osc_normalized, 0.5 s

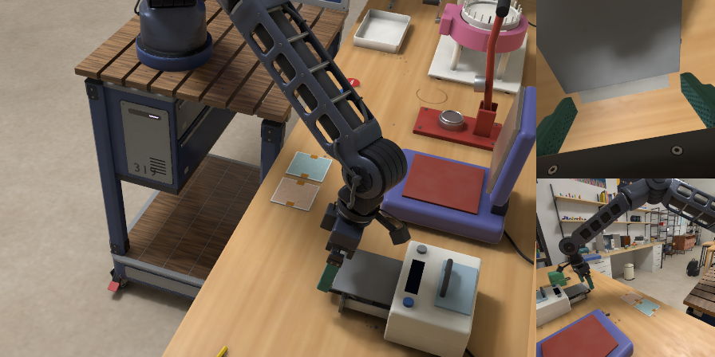R 741 518 63, 3 -20 -98, 100 3 2, 110. Camera 1588 664 944, -74 -24 -63, -34 94 4

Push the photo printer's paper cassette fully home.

[-0.010, -0.041, 0.103, 0.340, -0.274, 0.336, -1.00]
